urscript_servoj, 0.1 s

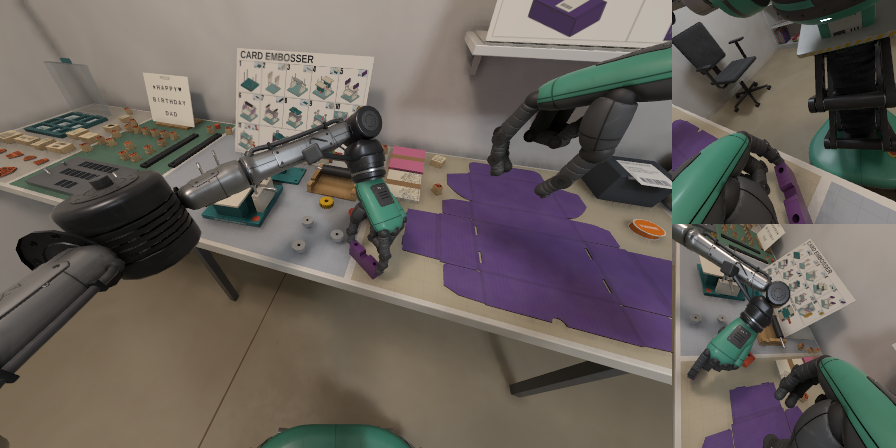R joints 115 82 -67 129 -80 80 -159, 429 -228 233, 0 0 -100, 87 49 0, 36, tips 15 21 124, 24 72 125, 6 72 125, -10 41 66, -21 39 60. L joints 94 5 -79 64 115 -102 -78, 457 -56 39, -12 17 -98, 82 58 -1, 46, tips 15 -6 124, 16 -91 126, 6 -44 67, -10 -40 59, -21 -40 53. Torso joints 149. Base. Head 0 32. Camera 199 0 387, 69 0 -72, 0 -100 0
servoj([2.0148, 1.4373, -1.1674, 2.2497, -1.3934, 1.3994, -2.7702]) # right
rq_move(158) # right
set_thumb([0.015, 0.021, 0.124]) # right
set_index([0.024, 0.072, 0.125]) # right
set_middle([0.006, 0.072, 0.125]) # right
set_ring([-0.010, 0.041, 0.066]) # right
set_little([-0.021, 0.039, 0.060]) # right
servoj([1.6421, 0.0905, -1.3728, 1.1101, 2.0011, -1.7739, -1.3647]) # left
rq_move(132) # left
set_thumb([0.015, -0.006, 0.124]) # left
set_index([0.016, -0.091, 0.126]) # left
set_middle([0.006, -0.044, 0.067]) # left
set_ring([-0.010, -0.040, 0.059]) # left
set_little([-0.021, -0.040, 0.053]) # left
set_torso([0.149])
set_base([0.000, 0.000, 0.0000])
set_head([-0.0014, 0.5528])

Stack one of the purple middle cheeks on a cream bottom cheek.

servoj([2.0146, 1.4378, -1.1675, 2.2508, -1.3936, 1.3991, -2.7696]) # right
set_ring([-0.010, 0.040, 0.065]) # right
servoj([1.6787, 0.1076, -1.3410, 1.1348, 2.0314, -1.7886, -1.3002]) # left
rq_move(172) # left
set_thumb([0.016, -0.030, 0.122]) # left
set_index([0.017, -0.066, 0.125]) # left
set_middle([0.006, -0.044, 0.064]) # left
set_ring([-0.010, -0.041, 0.057]) # left
set_little([-0.021, -0.041, 0.051]) # left
set_base([0.000, 0.000, -0.0001])
set_head([0.0007, 0.5529])
